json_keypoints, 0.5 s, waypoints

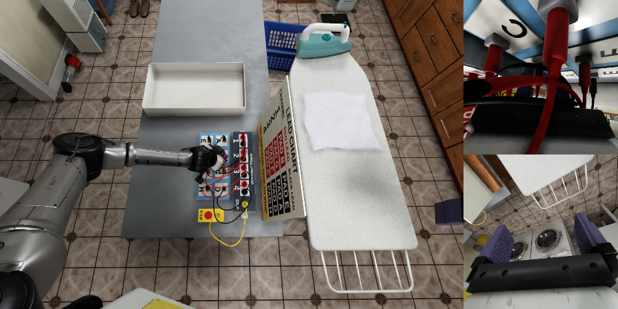R 355 -376 477, 0 0 -100, 0 -100 0, 94. L 492 149 42, 49 -25 -83, 46 89 0, 24. Head 17 69. Camera 213 17 849, 34 11 -93, 30 -96 0
{"right": {"points": [355.2, -375.6, 597.0, 355.2, -318.5, 477.0, 355.3, -432.5, 476.9]}, "left": {"points": [433.4, 179.7, 142.4, 502.1, 168.7, 42.2, 482.1, 129.7, 42.4]}, "head": [0.301, 1.201]}

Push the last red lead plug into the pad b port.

{"right": {"points": [355.2, -375.7, 596.8, 355.1, -318.6, 476.8, 355.2, -432.6, 476.7]}, "left": {"points": [427.4, 181.7, 156.6, 495.3, 169.4, 56.3, 476.8, 133.3, 56.4]}, "head": [0.303, 1.201]}
